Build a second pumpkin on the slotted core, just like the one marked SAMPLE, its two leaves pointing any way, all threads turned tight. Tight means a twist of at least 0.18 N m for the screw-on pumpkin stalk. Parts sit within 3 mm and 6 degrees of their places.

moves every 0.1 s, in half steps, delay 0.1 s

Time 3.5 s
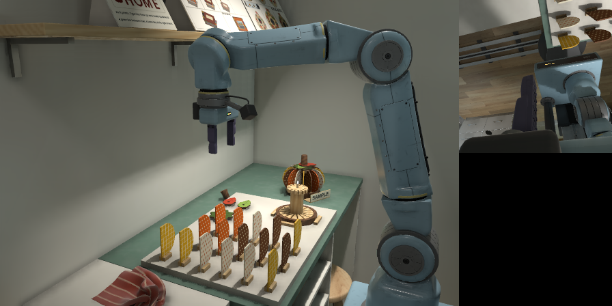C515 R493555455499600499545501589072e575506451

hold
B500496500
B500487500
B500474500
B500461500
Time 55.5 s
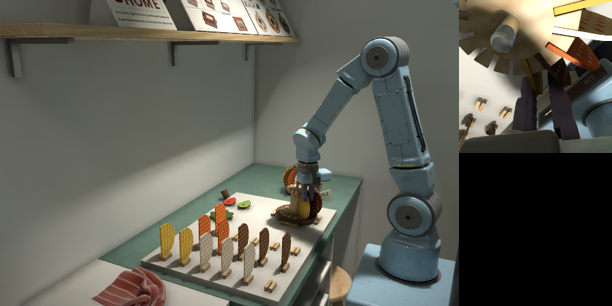C515 R561621549499600500595501531008e601507513

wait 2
R497500500
R496496499
R497484500
R500470500
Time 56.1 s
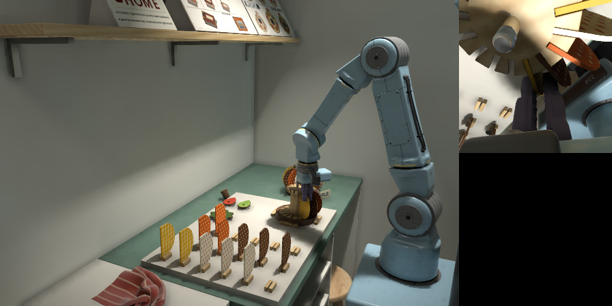C515 R561620549499600500595501531008e601507512

R497456494501496501500
R491450486500488500500
R481466468500470500500
R468486450500450500505
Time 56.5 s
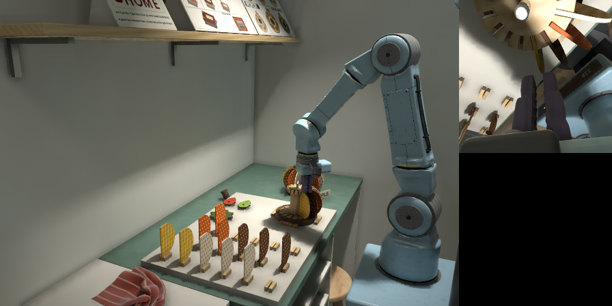C515 R559611547499600500593501538008e607505507

R453498424500430500500
R443500406500416500500
R436500394500410500500
R433500391500408500500
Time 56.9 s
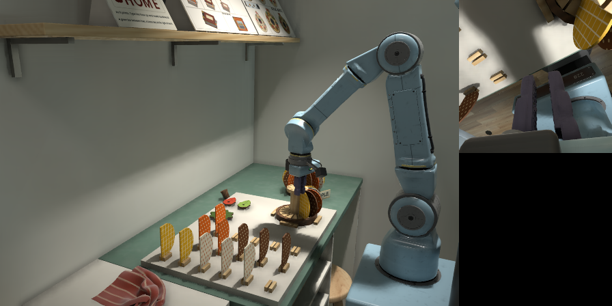C515 R549610529499600500559501581013e605505503

R434500392500408500500
R433502391500406500500
R433500391500408500500
R434500389499408499500
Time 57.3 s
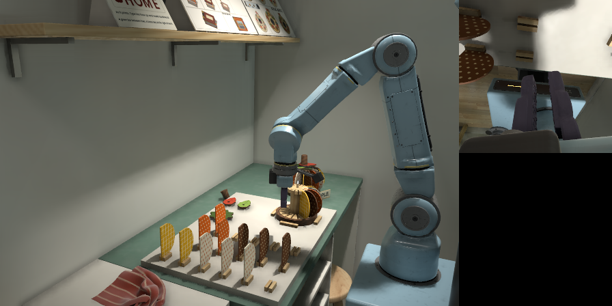C515 R535610505499600500493500600013e597507501

R436500391499408499500
R436502397500410500500
R442508408500418500500
R453514424500430500500
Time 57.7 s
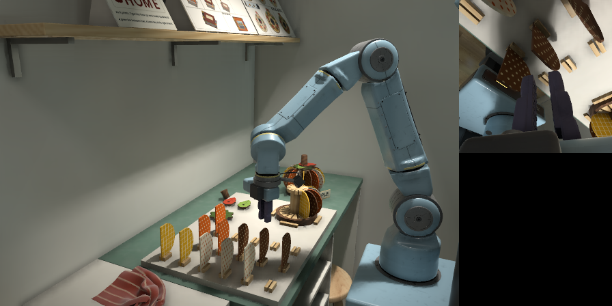C515 R521610481500600500431500572013e583512500

R469520448499450501500
R481524468499470501500
R491516486500486500500
hold
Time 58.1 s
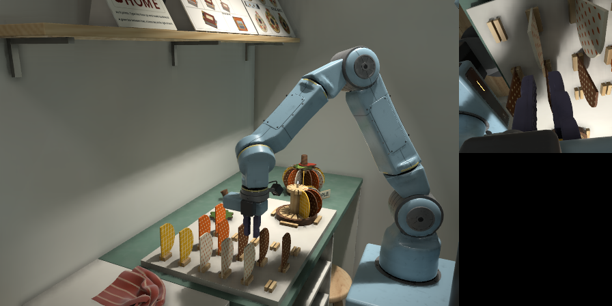C515 R516614471500600500411500545013e575515499

hold
hold
R499508501
R500518503497502500500
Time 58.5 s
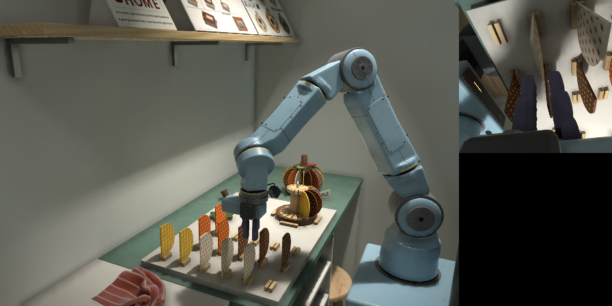C515 R515614471500600500411500545013e575516499

R500530503
R501536501
R497528500
R494514503500500500487
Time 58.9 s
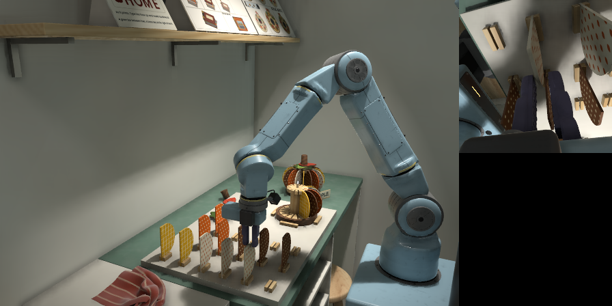C515 R515621471500600499411501546013e571518499

R496506501
hold
hold
hold
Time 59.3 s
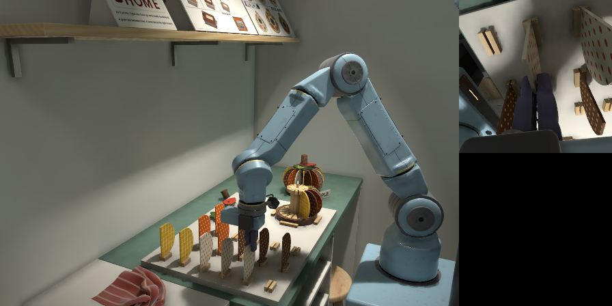C515 R515622472500600499411501546002e570518499

hold
R500498500
R500484500500502500500
R500466500500508500500
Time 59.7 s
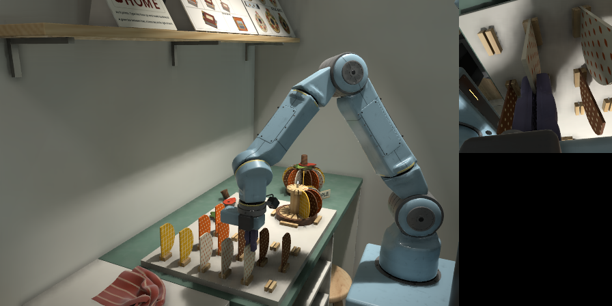C515 R515621472500600499411501546002e571518499

R500436500500524500500
R500408503501544501500
R507396510501566501500
R513404524500582500500
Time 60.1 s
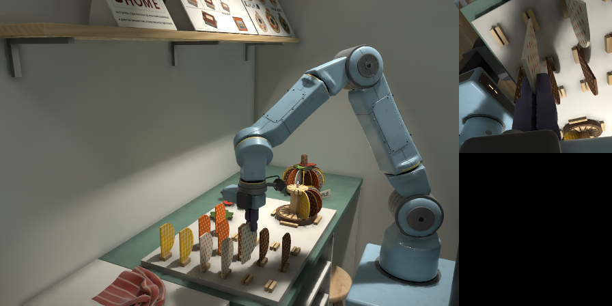C515 R515603473499600499430500572002e582512497

R526428545499590499500
R539454569500596500500
R551482591500596500500
R560496605500598500500
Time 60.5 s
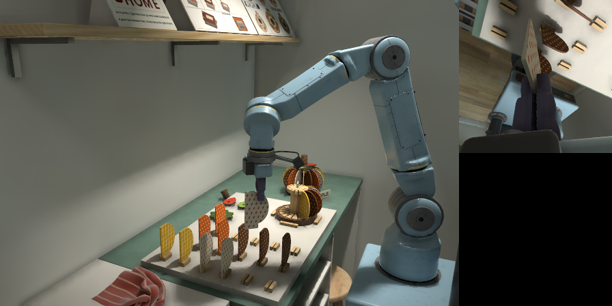C515 R523592487499600499494501600002e597507497

R564500612499596499500
R567502615501598499500
R566512613501596499500
R564528612500596500500
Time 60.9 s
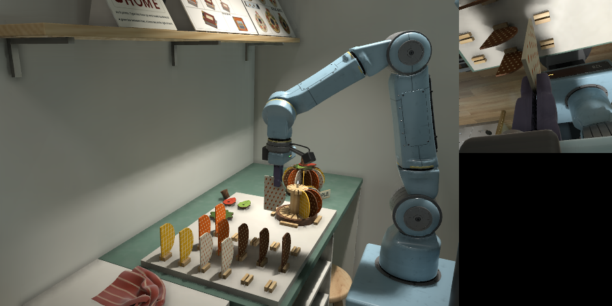C515 R537593511499600500563501578002e609504499

R566552613500594500500
R564574612501592499500
R556584604501586499500
R547580587500574500500
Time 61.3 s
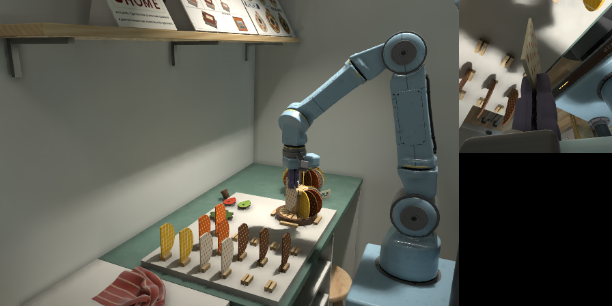C515 R550607535499600500598501520002e606505504

R534560560500554500500
R518536536501532499500
R509516517501514499500
hold
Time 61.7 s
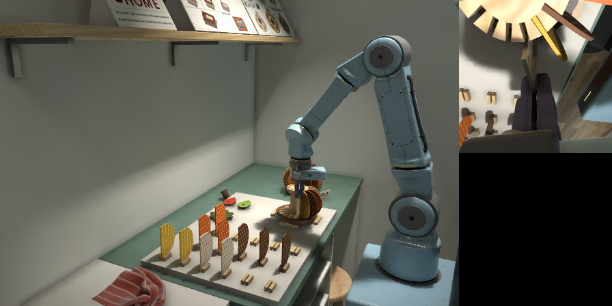C515 R555617545499600500600501492002e600507510

R500500500
hold
hold
hold
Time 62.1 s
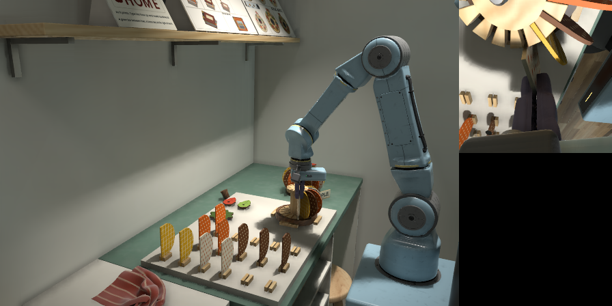C515 R555617545499600500600501492002e600507510

hold
R500500497
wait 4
R501500501499498501500
R503500503
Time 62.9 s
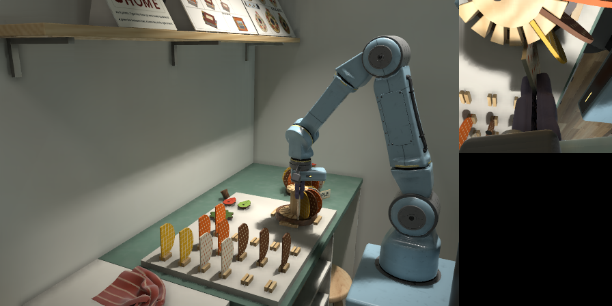C515 R555617545499600500600501492002e600507510

R502500507
R500500508
R502500510
R502500510
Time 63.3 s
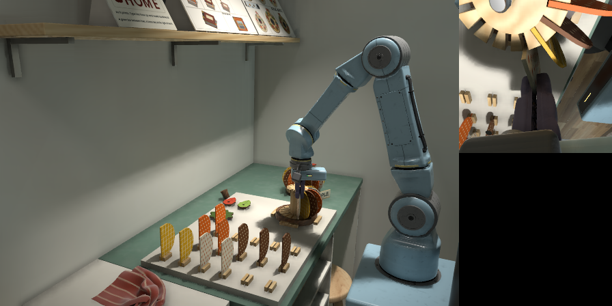C515 R555617546499600500600501493002e600507511

R502500510
R502502510
R500504508
R500506506
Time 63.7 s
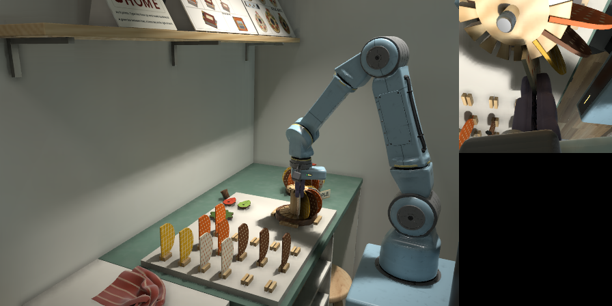C515 R555617548499600500600501493002e599507512

R500508500
R500510500
R500510500
R500510500
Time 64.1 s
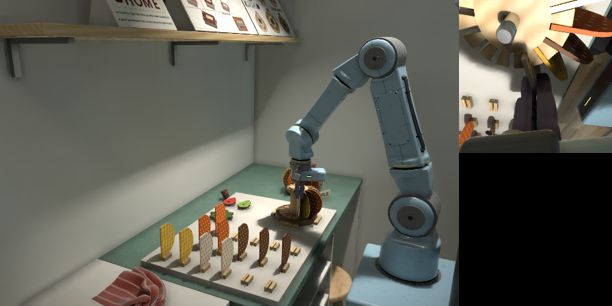C515 R555619549499600500600501493002e598508512

R500510497
R499508499500500500510
R500504500500500500503
hold
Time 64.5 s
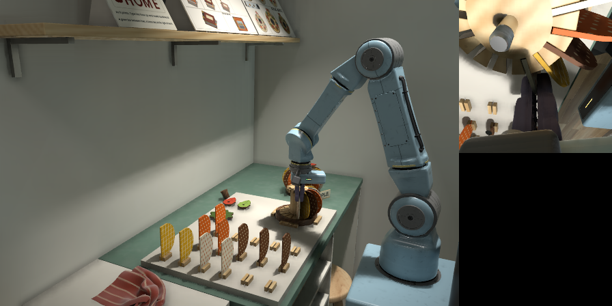C515 R555621548499600500600501493012e597508513

hold
hold
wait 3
R497498500
R496494499
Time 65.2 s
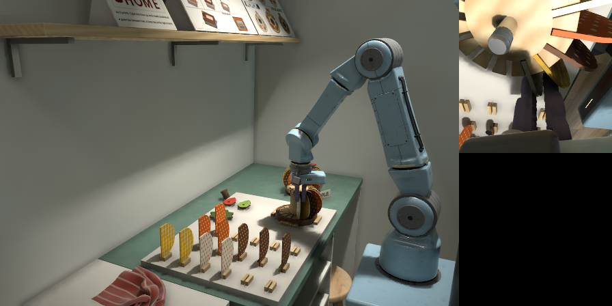C515 R555621548499600500600501493008e597508513

R497484500
R500472500500498500500
R500470500500494500500
R500476500500486500500
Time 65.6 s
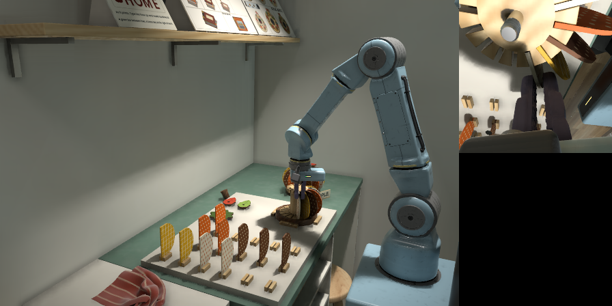C515 R555616548499600500600501494008e600507511

R500488500500466500500
R500496500500442500500
R494500500500418500500
R486500497500402500500
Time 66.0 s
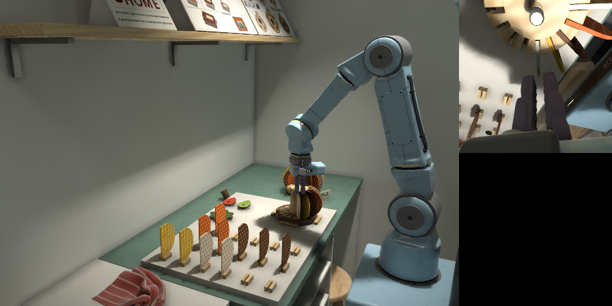C515 R555614548499600500596501527008e601507511

R463500492500394500500
R440500487500392500500
R413500483500392500500
R392500477500392500505
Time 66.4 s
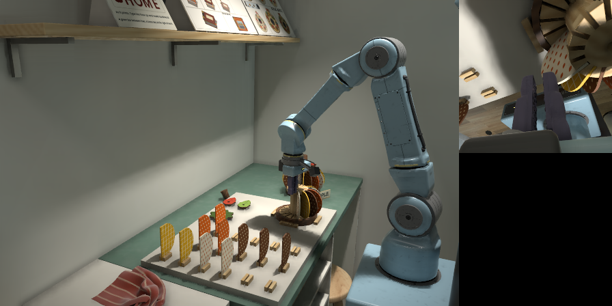C515 R545614546499600499548501587008e595509515

R381502474500394500500
R378502474500392500500
R378502474499392501500
R378500474500394503500
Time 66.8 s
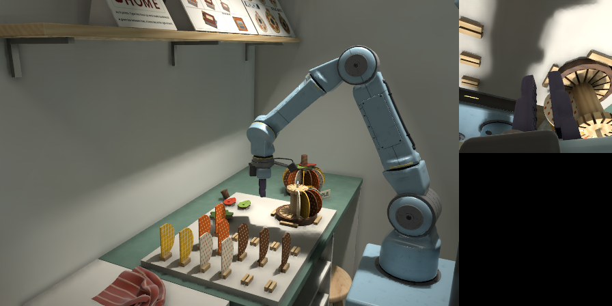C515 R519614540501600499470501595013e580517522

R392500477501404501500
R415500482501418501500
R440504487500442500500
R465506494500464500500
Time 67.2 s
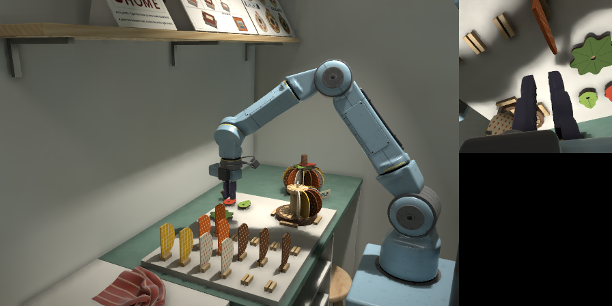C515 R498614535500600499417501555013e568525527

R483504497
R494500500500496503500
hold
R500500500500500500500
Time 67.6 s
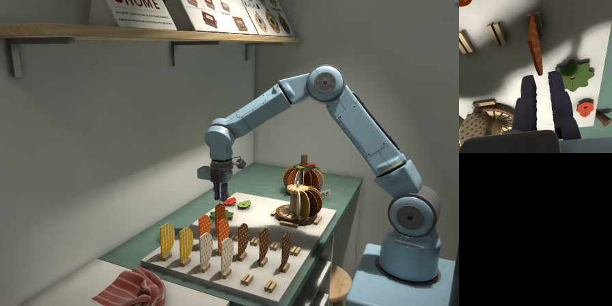C515 R495614535500600500411500545013e567526527

R500500500
hold
hold
hold
R500508500
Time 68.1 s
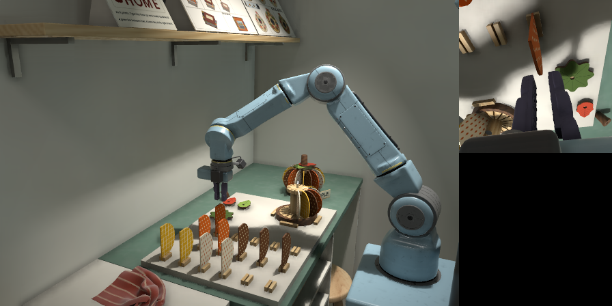C515 R495614535500600500411500545013e567526527

R501518499
R501530499
R500534500
R499528501
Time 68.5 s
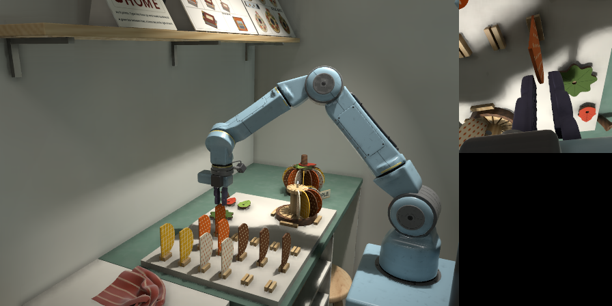C515 R495620534500600499411500546013e565528528

R497516503500500500487
R497506503
hold
hold
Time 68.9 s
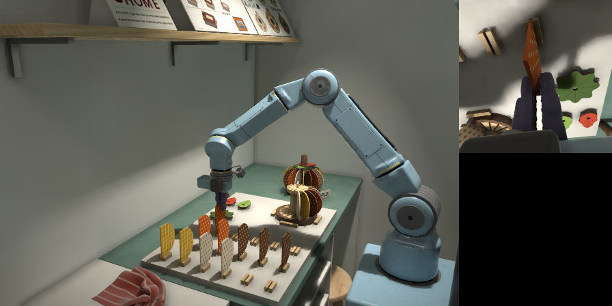C515 R494622535500600499411500546003e564529529

hold
hold
R500498500
R500486500500504500500
R500470500500510500500
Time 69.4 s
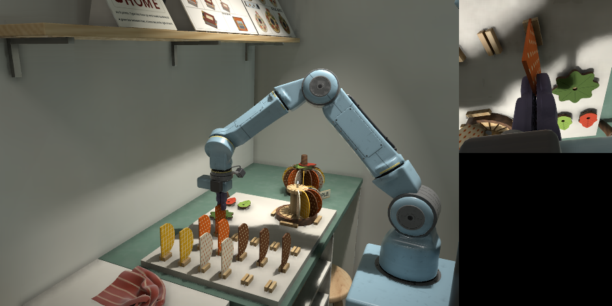C515 R494622535500600499411500546002e564529528

R500462500500528500500
R499460499500550500500
R499476499501574501500
R500494500501592501500
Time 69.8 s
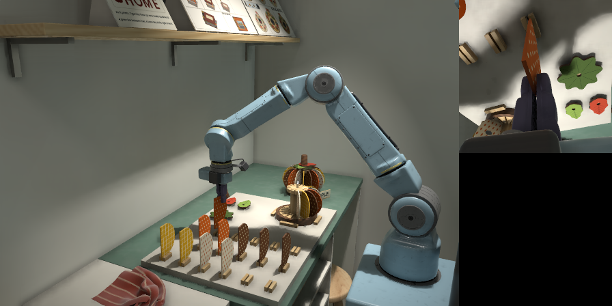C515 R494614535500600499427500569002e566526524

R500500500501604501500
R503500500501608501500
R511500503500608500500
R528498505499610501500
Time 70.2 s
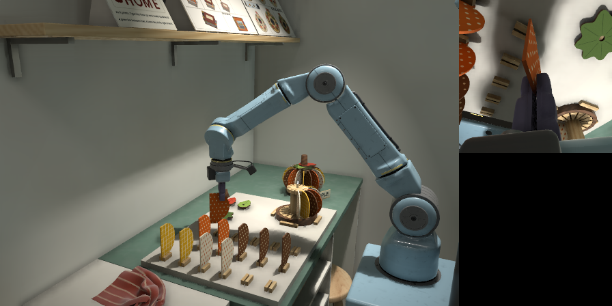C515 R495614535499600500497500600002e565524518

R553498509500610503500
R578500514500610500500
R604500519500610500500
R619498520500610500500
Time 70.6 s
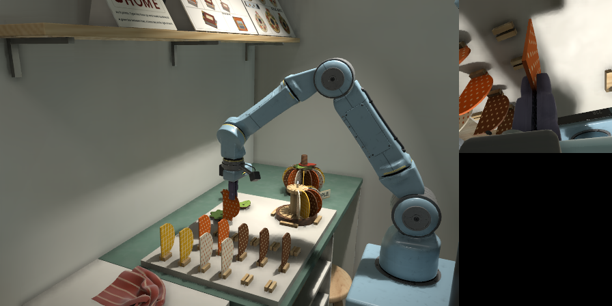C515 R508614538499600500572501569002e574517512

R628498523500610500500
R629500527499610499500
R615502525497598500500
R594502521500584500500
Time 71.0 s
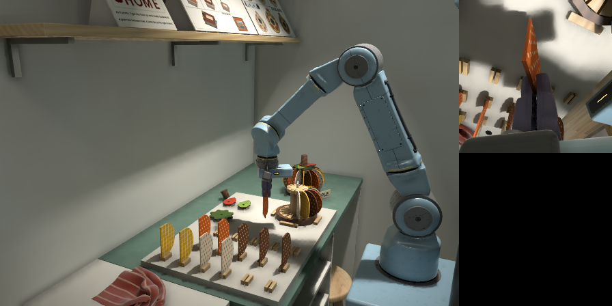C515 R535614543499600500600501495002e589510508

R565510516500560500500
R540516511499536499500
R520512505499518499500
hold
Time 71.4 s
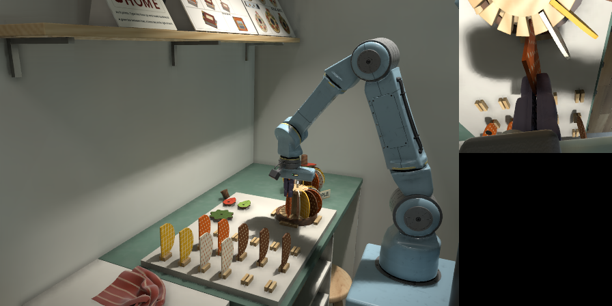C515 R548616547499600500590501456002e592509507

hold
hold
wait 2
R501500504
R503500508
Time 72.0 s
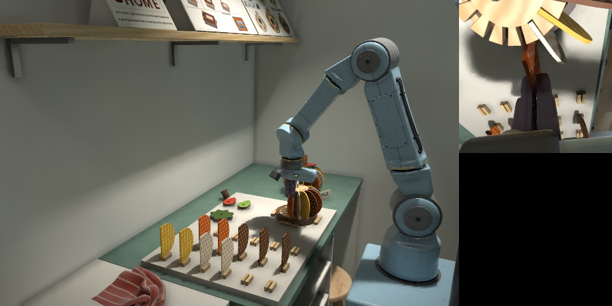C515 R548617546499600500590501456002e592509508

R504500510
R504500507
R506500508
R504502510
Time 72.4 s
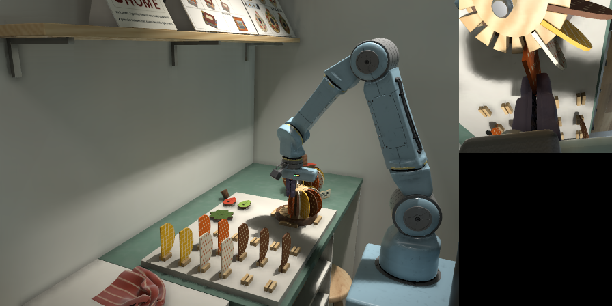C515 R549617548499600500590501456002e592509508

R504502510
R503502506
R501504504
R501508501
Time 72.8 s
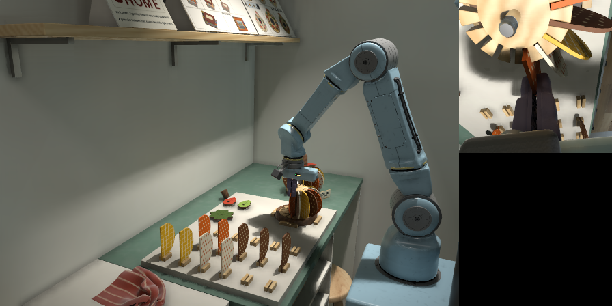C515 R550617550499600500590501456002e592509509

R500510500
R500510500
R500512500
R499512499
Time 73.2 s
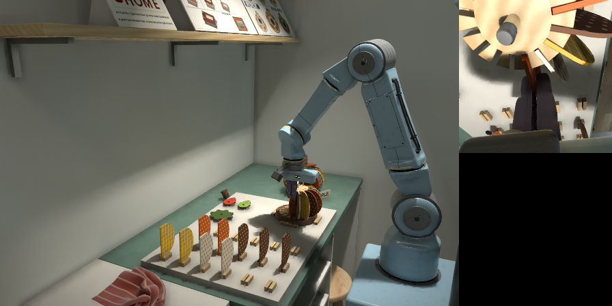C515 R549619550499600500590501456002e590510510

R499508499500500500510
R500502500500500500503
hold
hold
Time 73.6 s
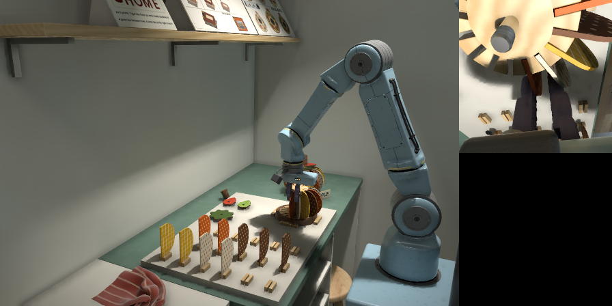C515 R549621550499600500590501456010e590510510

hold
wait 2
R497500500
R497496500
R497484500500498500500
